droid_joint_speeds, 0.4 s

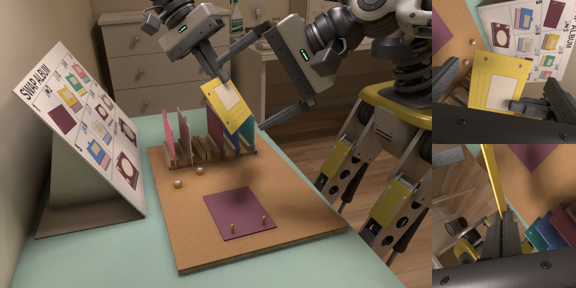R joints 99 -3 -102 42 -40 90 -12, 479 80 224, -41 40 -82, 70 -44 -57, 1. L joints 86 76 -88 130 -121 40 -60, 471 190 231, 70 -44 -57, 41 -40 82, 110. Torso joints 383. Base. Camera 651 676 404, -23 -86 -45, -96 28 -5

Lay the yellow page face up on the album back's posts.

[0.00, 0.00, 0.00, 0.00, 0.00, 0.00, 0.00, 1.00, -0.08, -0.16, -0.02, -0.11, -0.15, -0.02, 0.10, 0.00, 0.000, 0.000, 0.000, 0.000]
